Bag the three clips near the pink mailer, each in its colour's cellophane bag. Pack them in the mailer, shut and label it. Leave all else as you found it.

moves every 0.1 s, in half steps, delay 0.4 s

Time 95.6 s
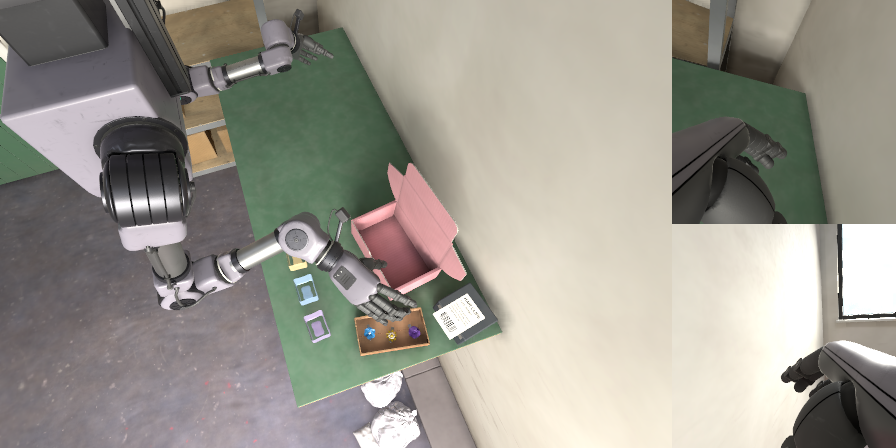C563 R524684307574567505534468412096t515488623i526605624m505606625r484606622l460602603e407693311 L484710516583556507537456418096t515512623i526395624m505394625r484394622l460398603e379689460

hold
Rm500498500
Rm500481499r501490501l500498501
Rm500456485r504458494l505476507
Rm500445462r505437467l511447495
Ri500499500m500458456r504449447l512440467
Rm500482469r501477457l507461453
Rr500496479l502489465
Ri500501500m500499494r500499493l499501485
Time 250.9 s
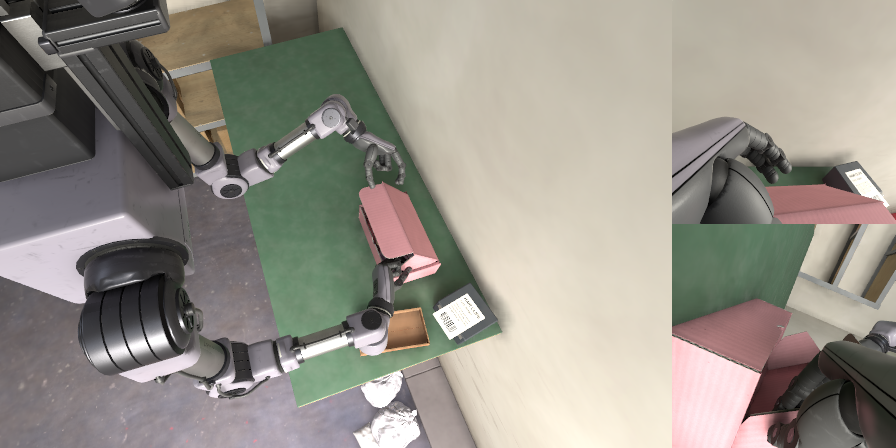C563 R539734334582525551449493586000t516540624i521552626m505553625r488543556l472540550e438696268 L526703382513556418406482473061t515492624i524415625m505416625r489460566l473462559e424694383

L490532497500498502500
L490530499
L492526497
L496518500502498498500
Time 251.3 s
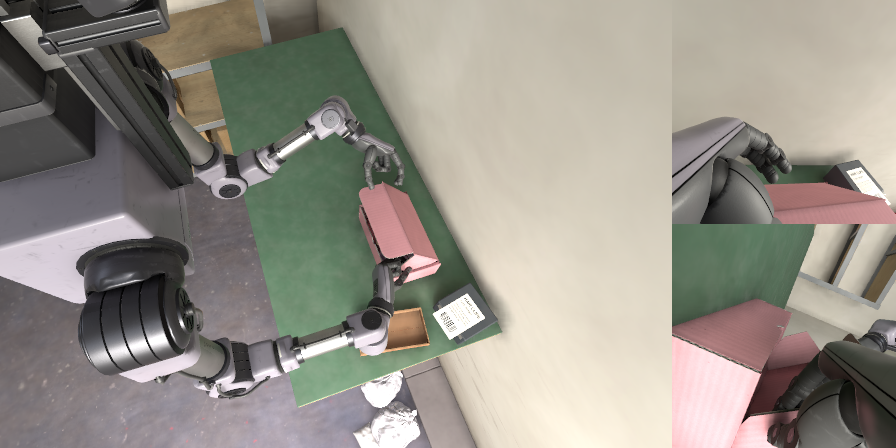C563 R539734334582525551449493586000t516540624i521552626m505553625r488543556l472540550e438696268 L525705382513556418406481472061t515492624i524415625m505416625r489460566l473462559e423695383

L496512498
L498506498t500499500
hold
hold
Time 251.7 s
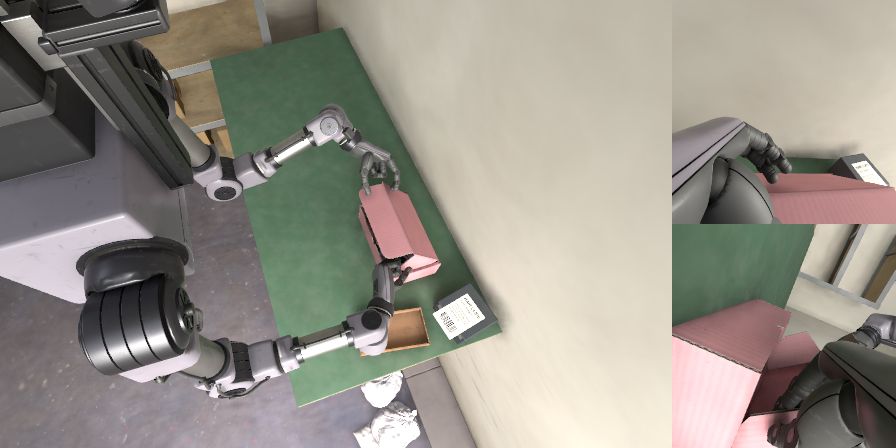C563 R539734334582525551449493586000t516540624i521552626m505553625r488543556l472540550e438696268 L523711382513556418406480472061t515492624i524415625m505416625r489460566l473462559e420695382

Rt503513495i499489496m500494497 Lt500499501
R498500500t501505499i500496499m500498499 Lm500500501
R498500498t500499500i500501500m500501500
R498500498 Lt500499500
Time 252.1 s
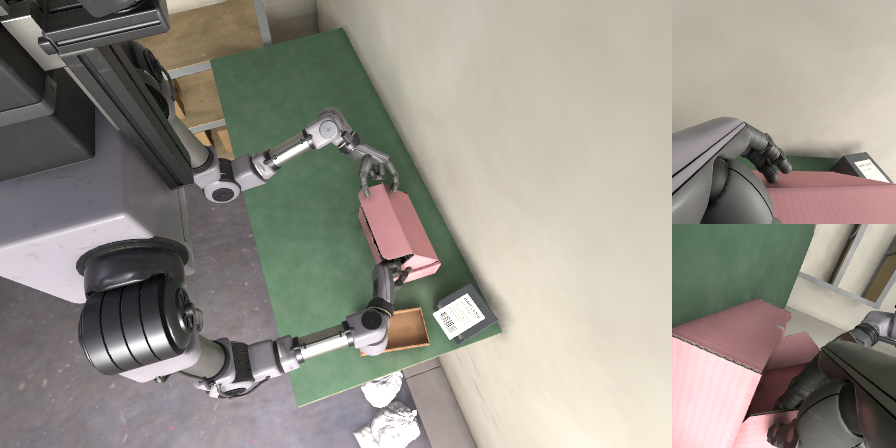C563 R539734334582526551449493586000t516540624i521552626m505553625r488543556l472540550e438696268 L523713381514557419406481471061t515492624i524415625m505416625r489460566l473462559e419695381

R498500498t500499500m500501500 Lt500498500i500502500m500502500
R496498498i500501500 Lt500493499i500504500m500504499r500500498l500500498
R488496493t500497500i500503500m500503500 Lt500490499i500506500m500505499r500500497
R479494488t500493500i501511500m500506500r500499503l500499502 Lt500494499i500503500m500504499l500500497
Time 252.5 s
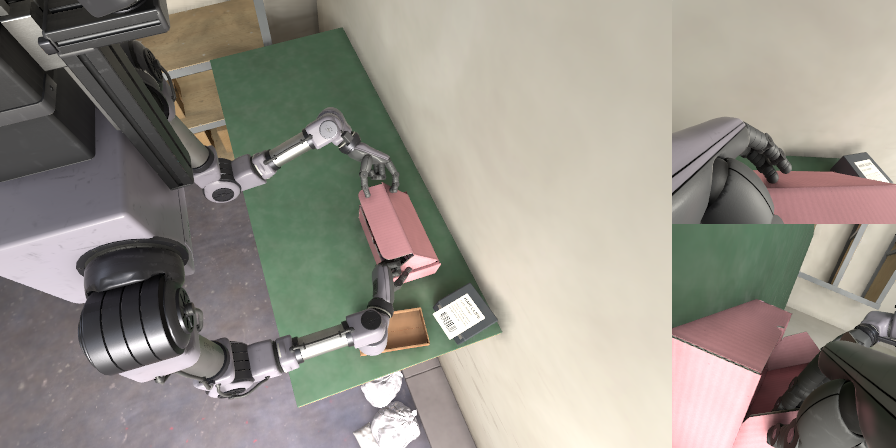C563 R539734334582526551449493586000t515539624i521553626m505554625r488543556l472540550e438696268 L523713381514557419406481471061t515491625i524415625m505415626r489460566l473462559e419695381

R469490480t500490500i501511499m500509500r500498506l501498505 Lt500496500i500503500m500504500r500500497
R462488471t500489500i501512499m500511500r500497507l501498506 Lt499500500i500501500m500503500r500500497l500500498
R465488461502502504500t500488500i501510499m500512500r500499506l500498505 L498502500t499502500m500502500l500499498
R473490452505506510500t500488500i501510500m500512500r500500504l500499504 Lt499503500i500499500m500501500r500499499
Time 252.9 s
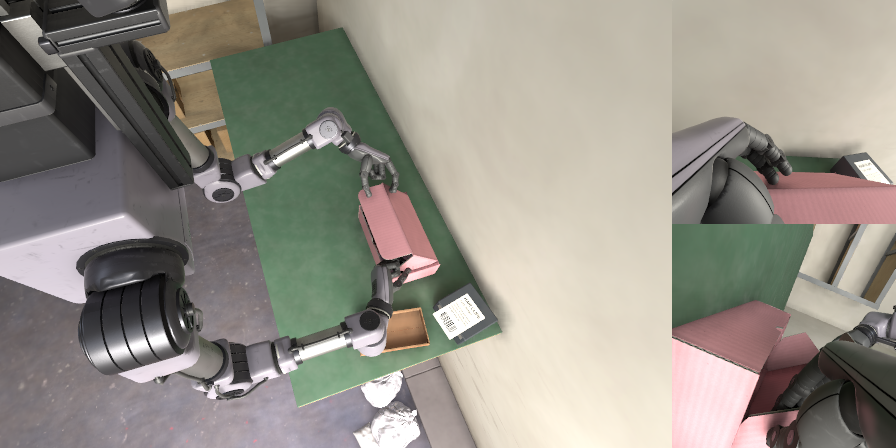C563 R537734333582526551449493586004t515537624i521555626m505556625r488543556l472540550e437696267 L523712381514557419406481471053t516486624i524419625m505418625r489460564l473462558e419695381

R489492455510514525500t500488500i501510500m500511500r500500503 Lr500499501l500500501
R499494462517522539500t500488500i501510500m500511500l500500502 Lt499500500i500502500m500503500r500500502
R502496472521528550500t500489500i501511500m500511500 Li500502500r500500502l500501502
R502496478522532554500t500489500i501510500m500510500 Lm500502500r500500502l500500502
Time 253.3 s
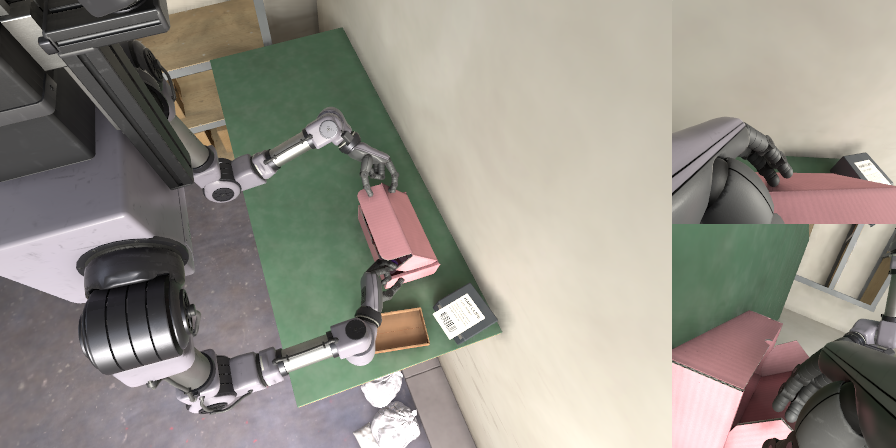C563 R530731327582527550450492586029t515525624i522569625m505569625r489540563l473538556e429695260 L523712381514557419406481471049t516484624i523421625m505420625r489460561l473462555e419695381

R503496484522532554500t500494500 Lr500500502
R505498486524532556500t500497500 Ll500500501
R507500488524532556500
R507500490522534556500i500501500
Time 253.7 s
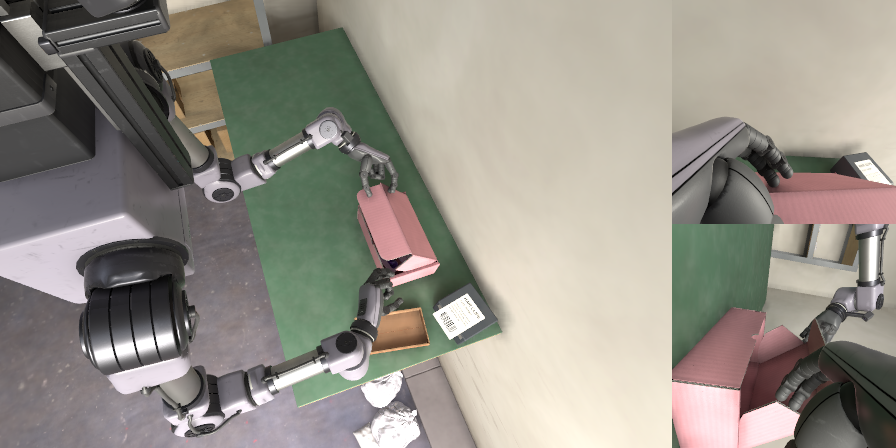C563 R529731318579544542469471590057t515511624i524582625m505583625r489540566l473537559e426693252 L523713381514557419406481471049t515486624i523422625m505421625r489459562l473462556e419695381

R510500495522534556500 Lr500500501l500500501
R514502499522532556500
R518502507522532556500 Lt499500500
R521504516524532556500
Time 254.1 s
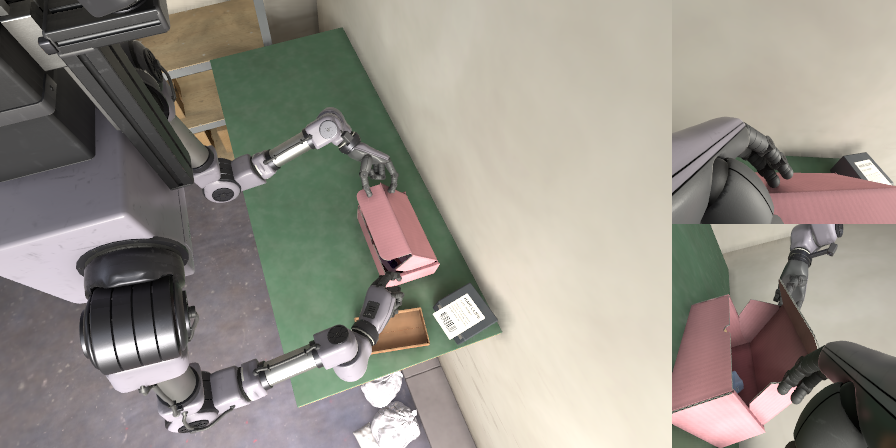C563 R529731314564568534507450586069t515505624i524588625m505589625r489540566l473537559e423693254 L523713381514557419406481471049t515486624i523423625m505421625r489459564l473462558e419695381

R523506522524534556500
R524508524522534556500
R524508526522532556500
R526508526524532556500
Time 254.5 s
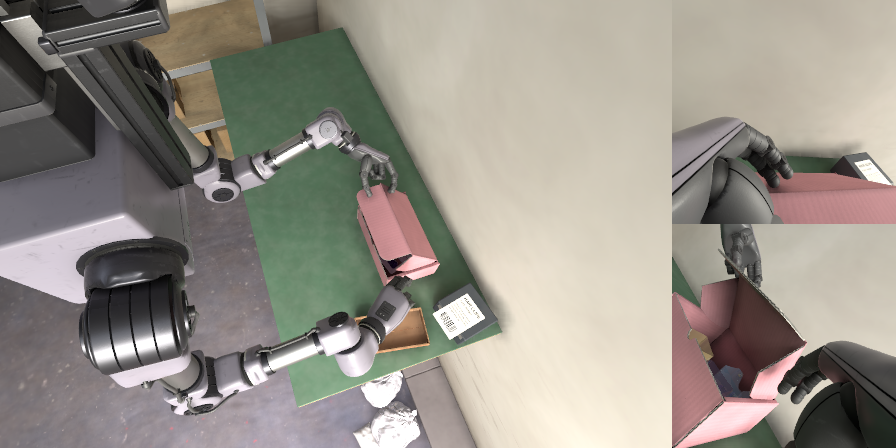C563 R532732314540585534549449571070t515504624i524589625m505589625r489540566l473537559e424695262 L523713381514557419406481471049t515486624i523423625m505421625r489459565l473462559e419695381

R526510526522532556500
R524510524520530554500
R519508519517524543500
R513506513512518531500
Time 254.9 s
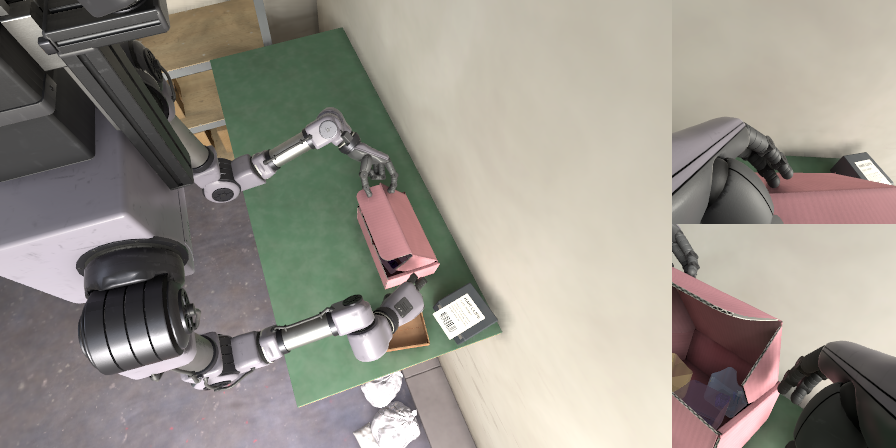C563 R536734319512589544582466546070t515504624i524589625m505589625r489540566l473537559e432697272 L523713381514557419406481471049t515486624i523423625m505421625r489459565l473462559e419695381

R506504506507510517500
R502500502
Lt500504500i501493500m500494500
Lt500499500i500501500m500501500
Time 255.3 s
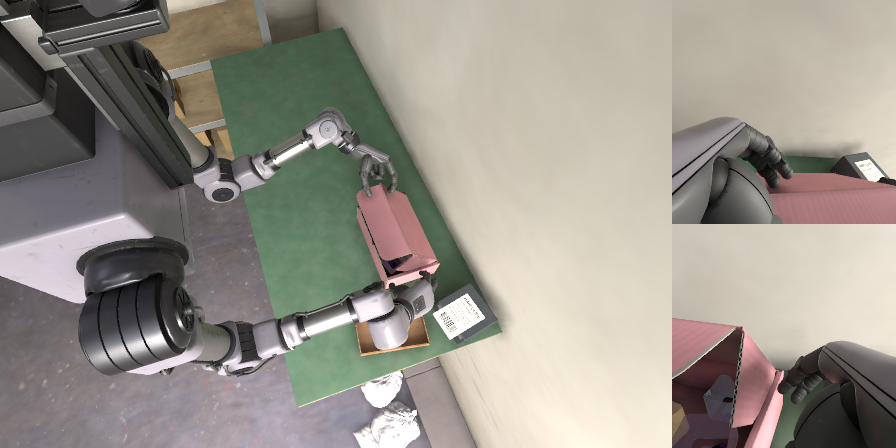C563 R540736325489581557597496524070t515504624i524589625m505589625r489540566l473537559e442696278 L523713381514557419406481471049t515486624i523423625m505421625r489459565l473462559e419695381

Lt500504500i501495500m500495500
Lt500502500i500498500m500498500r500501501l500500501
Lt500505500i500495500m500496500
hold
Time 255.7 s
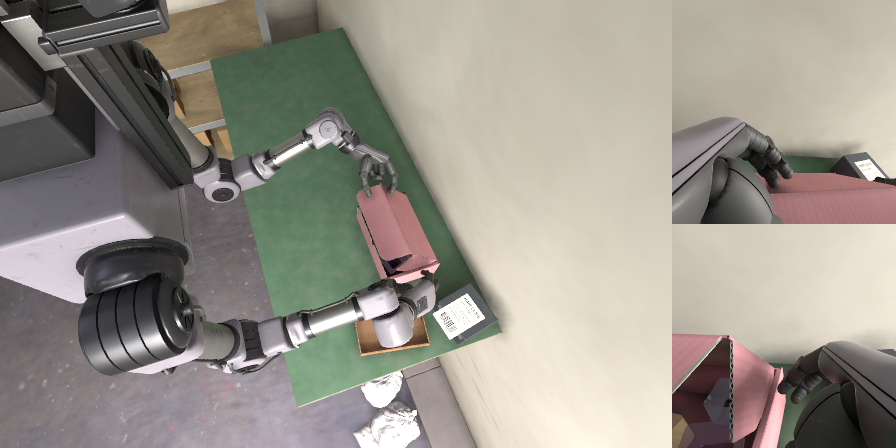C563 R541736326486578561598503519070t515504624i524589625m505589625r489540566l473537559e444696279 L523713381514557419406481471050t515486624i523421625m505420625r489459565l473462559e419695381

hold
Lt499502500
hold
hold
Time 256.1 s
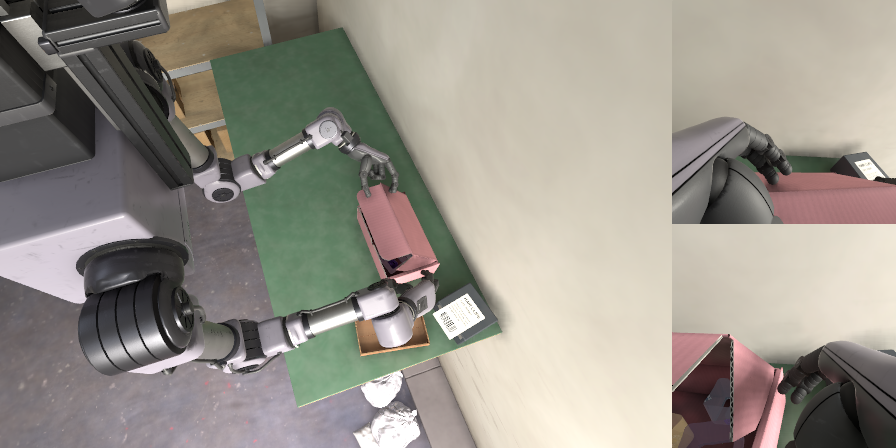C563 R541736326486578560598503519070t515504624i524589625m505589625r489540566l473537559e443696279 L523713381514557419406481471057t516489624i524417625m505417625r489460566l473462559e419695381

hold
Lt499500500
hold
Lt499499500
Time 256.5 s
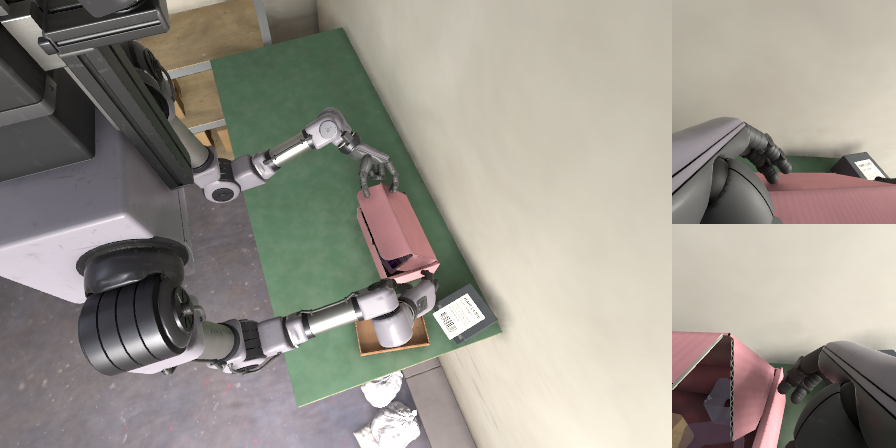C563 R541736326486578560598503520070t515504624i524589625m505589625r489540566l473537559e443696279 L523713381514557419406481471061t515492624i524416625m505416625r489460566l473462559e419695381

hold
hold
Lt499499500
Lt499498500
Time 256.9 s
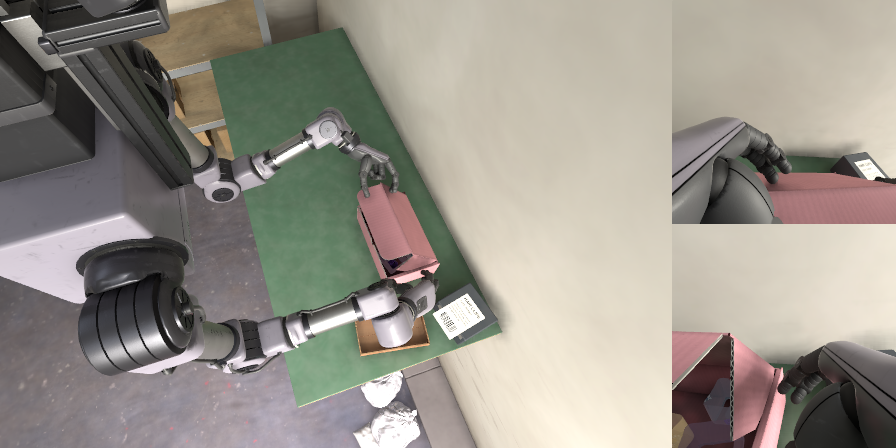C563 R541736326486578560598503520070t515504624i524589625m505589625r489540566l473537559e443696279 L523713381514557419406481471062t515492624i524416625m505416625r489460566l473462559e419695381

hold
hold
Lt499498500
hold
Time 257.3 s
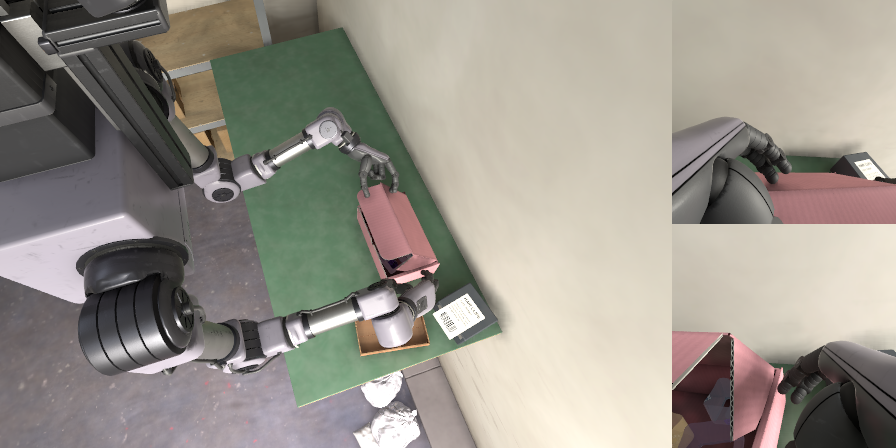C563 R541736326486578560598503520070t515504624i524589625m505589625r489540566l473537559e443696279 L523713381514557419406481471061t515492624i524416625m505416625r489460566l473462559e419695381

hold
Lt499498500
hold
hold
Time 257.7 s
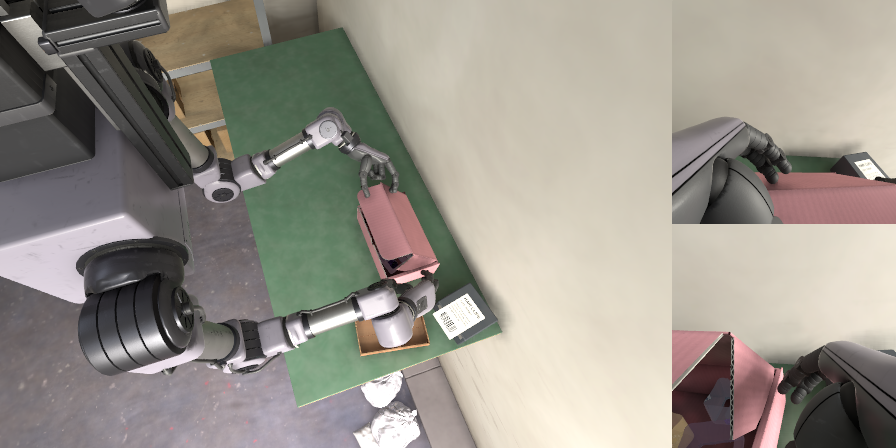C563 R541736326486578560598503520070t515504624i524589625m505589625r489540566l473537559e443696279 L523713381514557419406481471061t515491624i524416625m505416625r489460566l473462559e419695381

hold
hold
hold
hold
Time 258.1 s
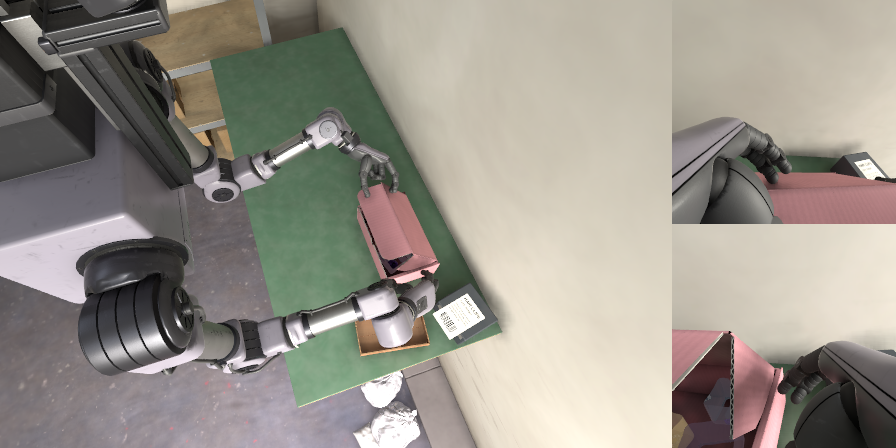C563 R541736326486578560598503520070t515504624i524589625m505589625r489540566l473537559e443696279 L523713381514557419406481471060t515491624i524416625m505416625r489460566l473462559e419695381

hold
hold
hold
hold
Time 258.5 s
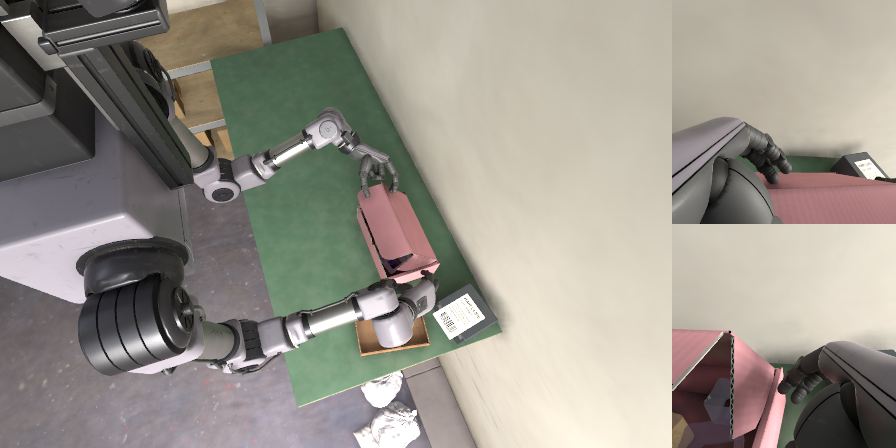C563 R541736326486578560598503520070t515504624i524589625m505589625r489540566l473537559e443696279 L523713381514557419406481471060t515491624i524416625m505416625r489460566l473462559e419695381

hold
hold
hold
hold
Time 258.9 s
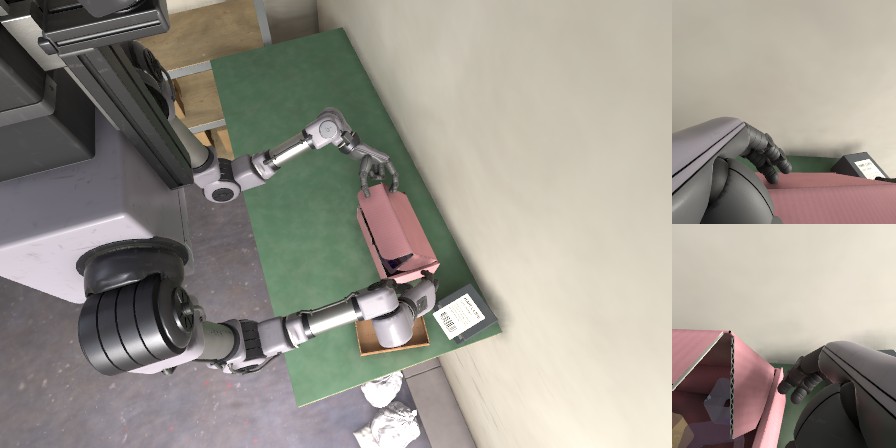C563 R541736326486578560598503520070t515504624i524589625m505589625r489540566l473537559e443696279 L523713381514557419406481471060t515491624i524416625m505416625r489460566l473462559e419695381

hold
hold
hold
hold
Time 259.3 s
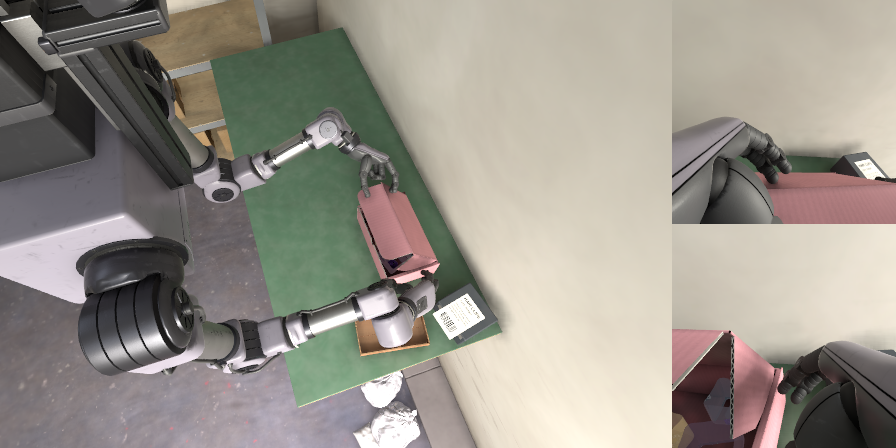C563 R541736326486578560598503520070t515504624i524589625m505589625r489540566l473537559e443696279 L523713381514557419406481471060t515491624i524416625m505416625r489460566l473462559e419695381

R498504506
R495508514
R493514520
R493516520498500498500
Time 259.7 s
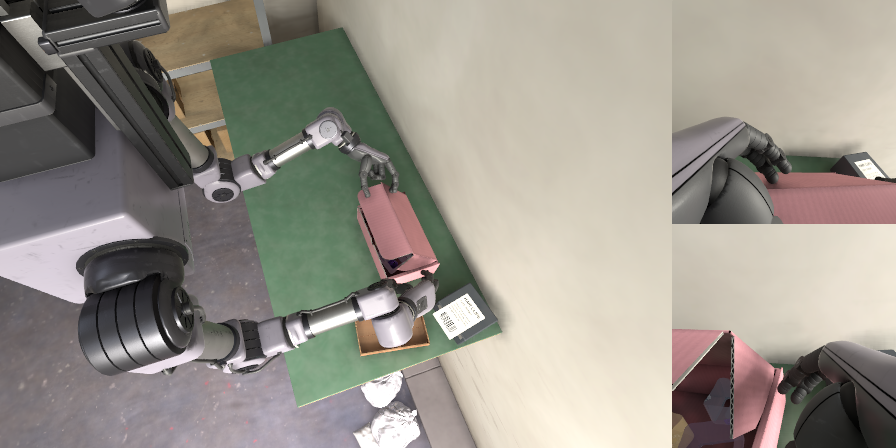C563 R541736326486578560598503520070t515504624i524589625m505589625r489540566l473537559e443696279 L523713381514557419406481471060t515491624i524416625m505416625r489460566l473462559e419695381

R495518516
R495520508 L500500500500500498500t500499500
R498518502 L500504500500500494500
R496518502 L496508500503500488500
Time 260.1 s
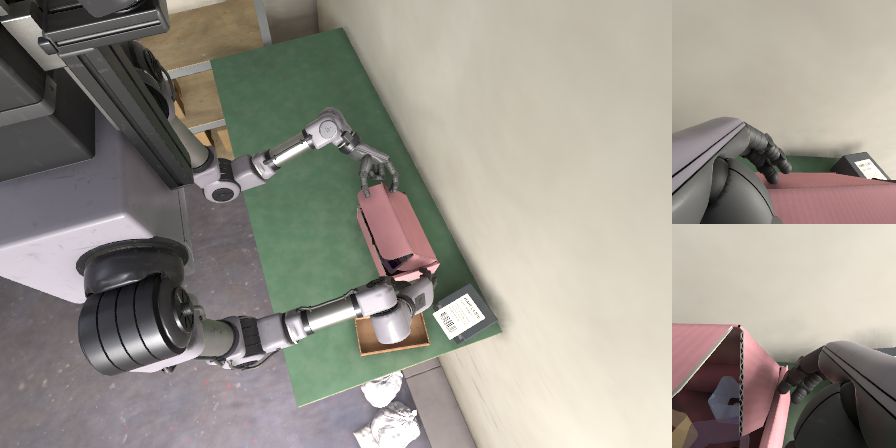C563 R540738329486578560598503520070t515504624i524589625m505589625r489540566l473537559e443696281 L523713381514557419406481471060t515491624i524416625m505416625r489460566l473462559e419695381

R494516504t497502500 L492514501507500480500
Rt495503500 L490516499508500472500t499500500
Rt494504500 L488518499508500470500
L488520499510500471500
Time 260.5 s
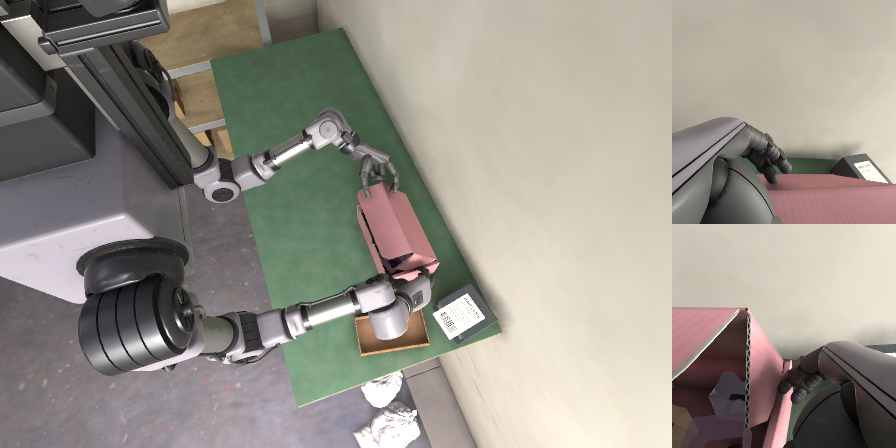C563 R540740330486579560598502520072t518503624i524589625m505589625r489540566l473537559e442696283 L523713381515556419406483471060t515490624i524416625m505416625r489460566l473462559e418695381

Rt493505500 L488520501510500471500t498501500
L490520501508500470500
Rt493505500 L496522504508498474500
L504528504506498478500
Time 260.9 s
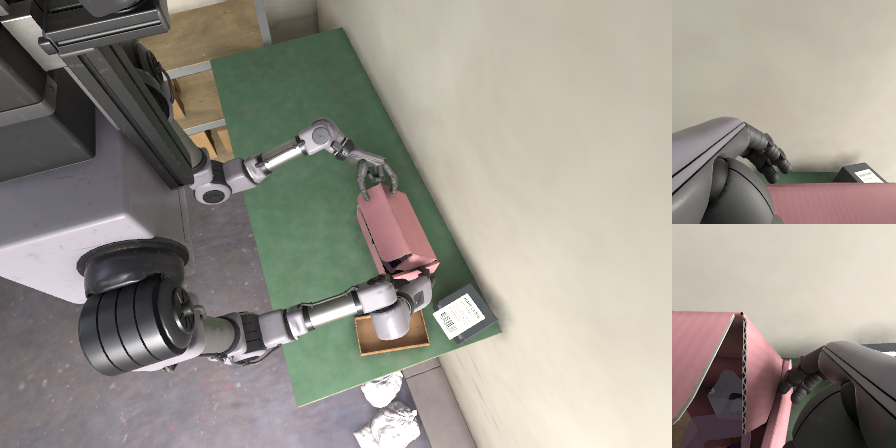C563 R540741330485579560598503520073t518502624i524589625m505589625r489540566l473537559e443696283 L522716381525557422404502471059t516490625i524416625m505416625r489460566l473462560e412696380

Rt492505500i500498500 L512534507505500484500t497499499
L517538509
Rt492505500 L518534507502500496500t496497500
Rt491505500i500498501 L514526507t495496500
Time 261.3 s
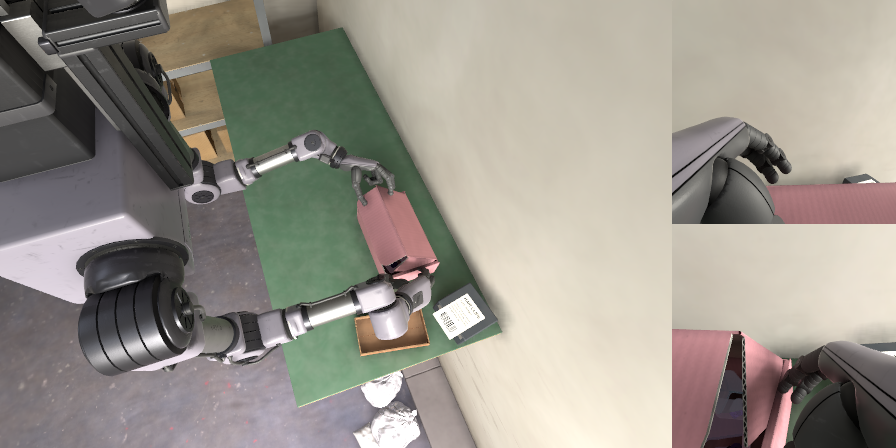C563 R540741330486579560598503519071t517503624i524590625m505589625r489540566l473537559e443696283 L521720381537556426407523471061t517492625i524416625m505416625r489460566l473462560e405697381

Rt491506500
Lt496494500
Rt491506500i500498500 L500502502t496494500
L502502502500500498500t496494500
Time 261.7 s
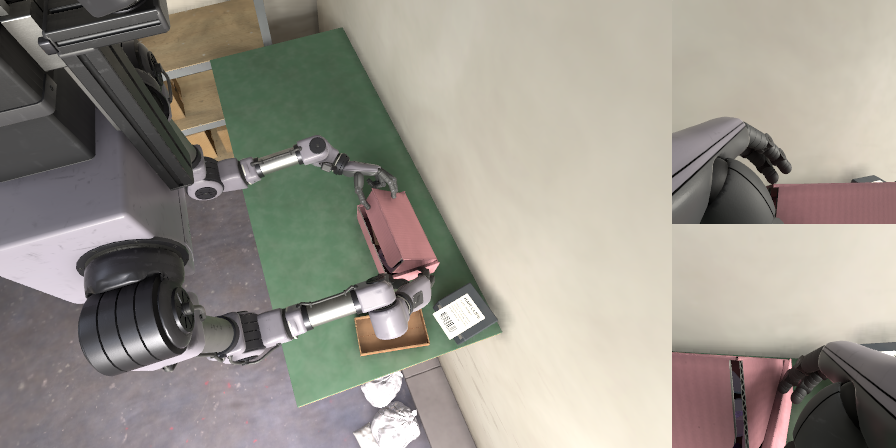C563 R540741330486579560598503519071t517503624i524590625m505589625r489540566l473537559e443696283 L525727382541554427409531472063t517494624i524416625m505416625r489460566l473462560e407697384

Rt490506500 Lt497494500
Lt497494500
Rt490507500
Ri500498500
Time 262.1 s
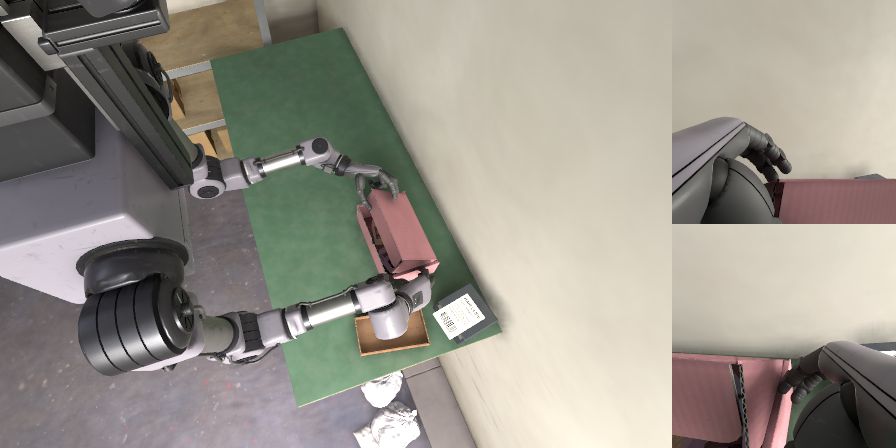C563 R540741330486579560598503519071t516504624i524590626m505589625r489540566l473537559e442696283 L525729382541554427409531472062t515493624i524416625m505416625r489460566l473462560e408697385

Rt497505500m500498500 Lt498495500
Rt499508500i500496500m500496500r500500498l500500498 L498502502502500496500
Rt500513499i500494500m500494499r500500497 L498508502505500490500
Rt499512500l500500497 L494516500505500484500
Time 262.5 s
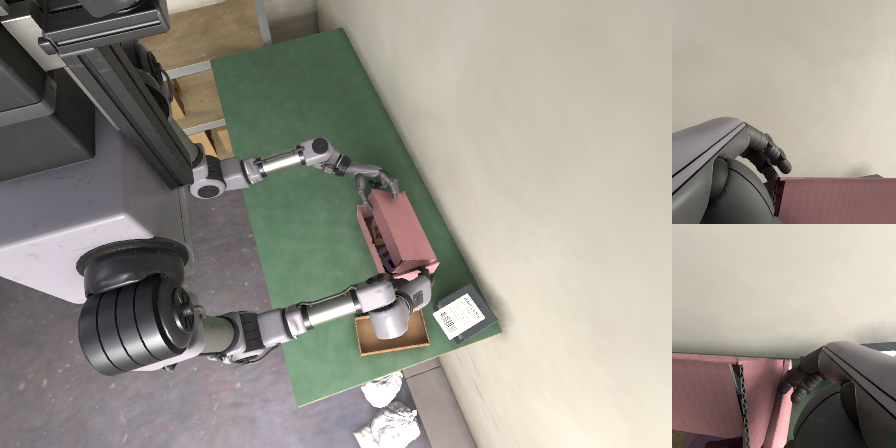C563 R540740331486579560598503519071t516504625i524589626m505589625r489540566l473537559e443696284 L526729382541554427409531472060t514491624i524416625m505416625r489460566l473462560e409696385

Rt498509500i500495500m500498500r500500497 L490524501508502476500t499497500
Rt497506500i500497500m500501500r500500497l500500498 L488528501508502476500
Rt497504500m500502500l500500498 L488524501507500480500t499498500m500502500
Rt497503500i500499500m500503500r500501498l500501498 L490516501505500488500
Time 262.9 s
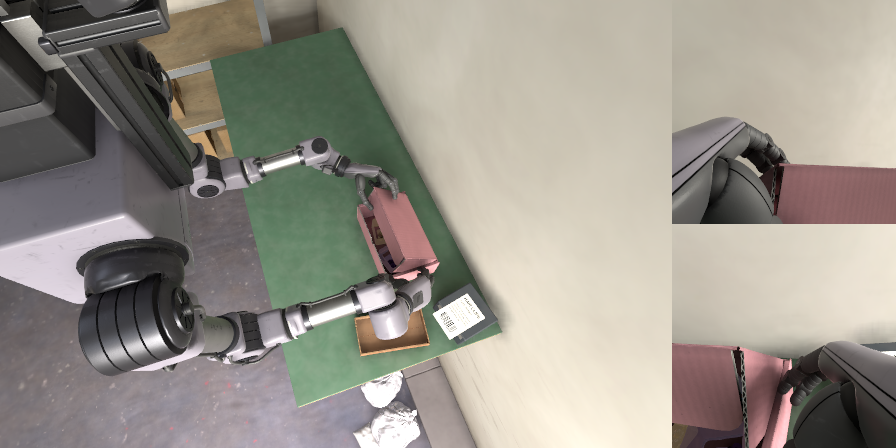C563 R540741330486579560598503519068t517504625i524589625m505585625r489540564l473537558e443696283 L525729383543554428410535473059t514489625i524416625m505415625r489460566l473462560e408697385

Rt497503500r500501500l500501499 Lt499499500m500504500
Rt497502500r500501501l500501501 L500504504500500498500
Rt497502500i500500501r500500502l500500502 Lt499499499m500505499
Rm500501500r500500502l500500502 Lm500505499
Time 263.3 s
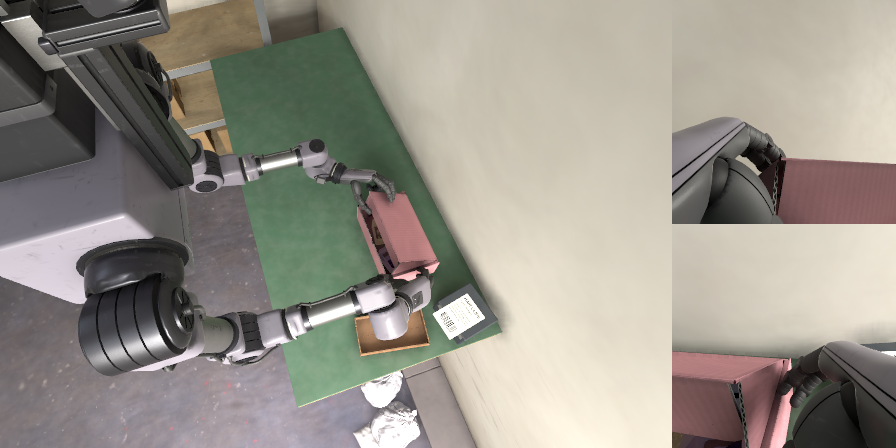C563 R540741330486579560598502519067t518504624i524587625m505584625r489540561l473537555e442696283 L524734382551550430417550476060t514489625i524416625m505413625r489460566l473462560e406696389

Ri500501500m500502500r500499502l500499502 L498502502t499499499m500505499
Ri500502500r500500502 L498502502500500504500m500506500
L498504502497500510500t499498500
Rr500500502l500500501 L498506502497500514500
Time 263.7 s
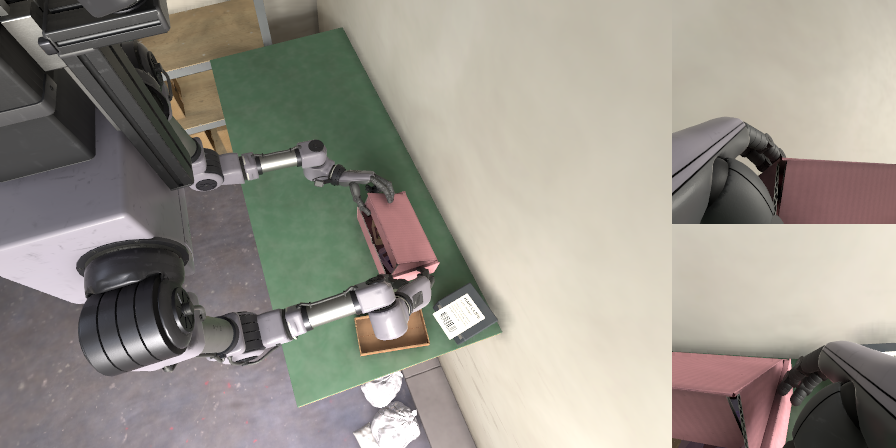C563 R540741330486579560598502519068t518504624i524587625m505586625r489541561l473538555e442696283 L523735382552549430419553476061t515490625i524416625m505413626r489460566l473462560e406696390

L496508502497500516500m500507499
L498506502497500514500t500496501
L498506502497500510500t500495501m500507499
L498506504497500508500
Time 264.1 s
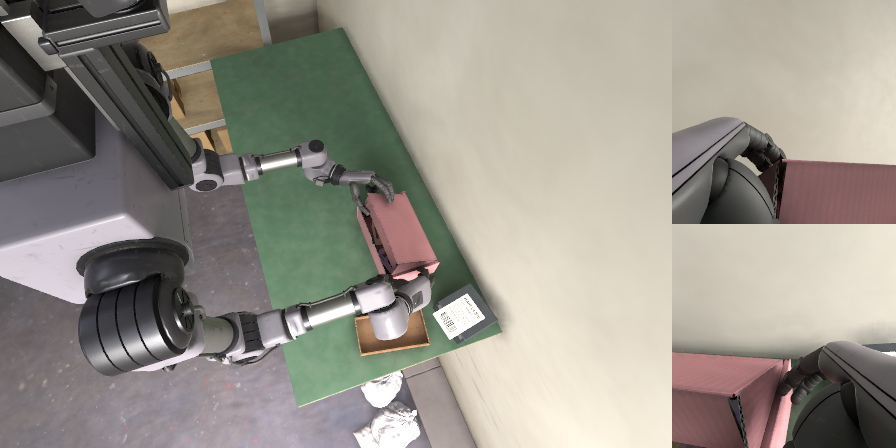C563 R540741330487579560598502519069t518503624i524587625m505588625r489541563l473538557e442696283 L523735382551550430417550475063t515492624i524416625m505413625r489460566l473462560e406696390

Rl500500501 Lt501493500
Lt502493500m500507500
Lm500508500
Lt502492500
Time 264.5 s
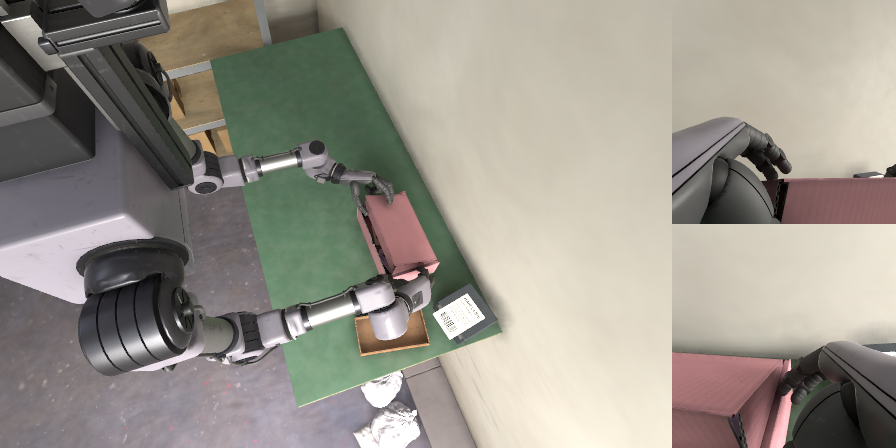C563 R540741330487579560598502519069t518503624i524587626m505588625r489540565l473538558e442696283 L523735382547552428413543475064t513494624i524416625m505414625r489460566l473462560e406696388

Lm500508499
L496506502t502497500i500495500m500502499
L492506499500498502500t502502500i501491500m500498500
L484506497500498500500t502507501i501490500m500494500
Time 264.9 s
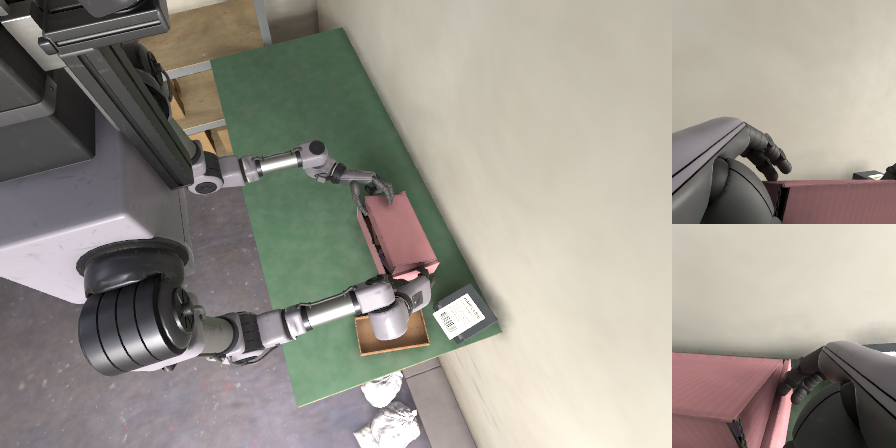C563 R540741330487579560598502519069t518504624i524587626m505588625r489540565l473538559e442696283 L523735382546552428413542474063t514493625i524416625m505414625r489460566l473462560e406696388

L476504494502498496500t501508500m500494500
L472502494502498496500t500506500m500495500
L472502492502498494500t498504500i500499500
L474502494500498494500t498502500
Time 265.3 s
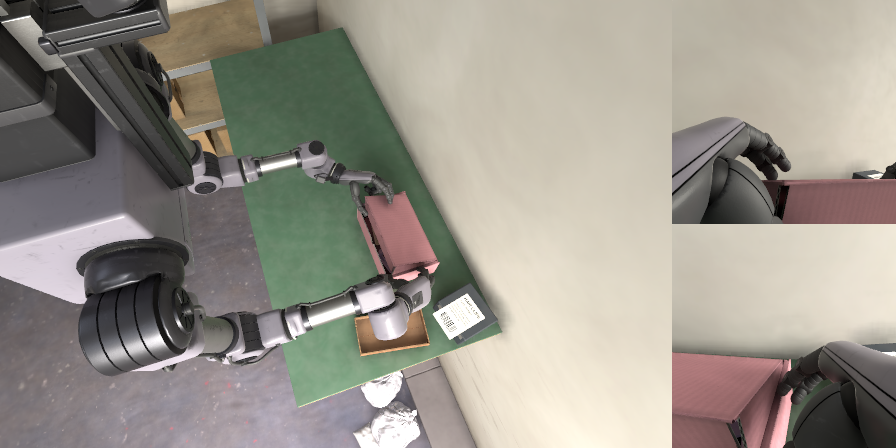C563 R540741330487579560598502519069t518503624i524587626m505588625r489540565l473538559e442696283 L522736382546552428413542474067t515494624i524411626m505412625r489460566l473462560e406696388

L480502497m500502500
R494510502 L488504499502500496500m500504500
R494504502 L494506500508502495500m500506500
R494496498 L496510502515504493500m500506500
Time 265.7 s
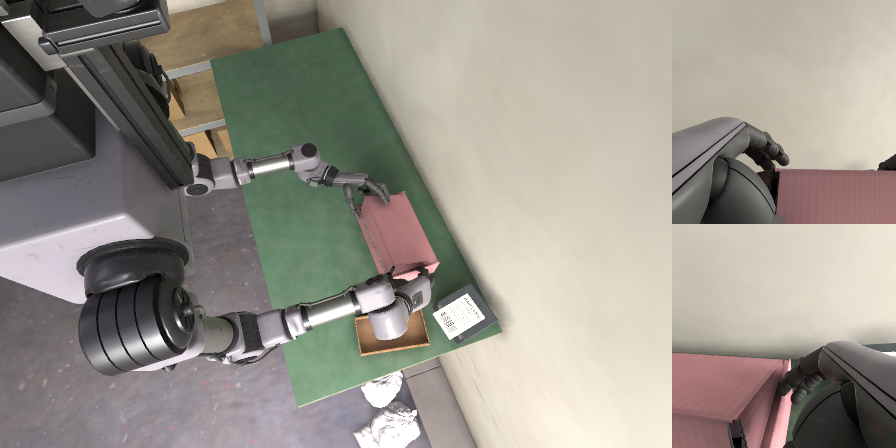C563 R540741330487579560598502519070t518503624i524587626m505588625r489540565l473538559e442696283 L517736380549552430415546474084t516502625i525405626m505402625r489460566l473462560e400696387

R497484492500498502500 L498514504519506491500m500507500
R495474482t498499500m500501500r500500501l500500501 L500518506523510494500m500507500
R494470474 L500518506524512500500m500507500
R482472465 L498516506522512506500m500506501
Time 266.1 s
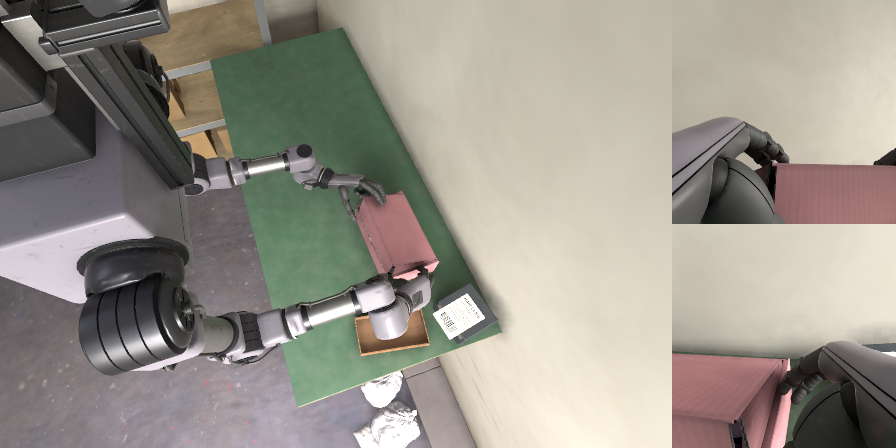C563 R539741331486579560598502520069t518504624i524588626m505588625r489540565l473538559e442696283 L515736380551552432417550475085t515503625i525404626m505400625r489460566l473462560e398696387

R473470460 L498518506519514511500m500505501
R468476464 L499520508519514513500
R474482474 L501522508517514513500
R485490485 L500520506513512513500
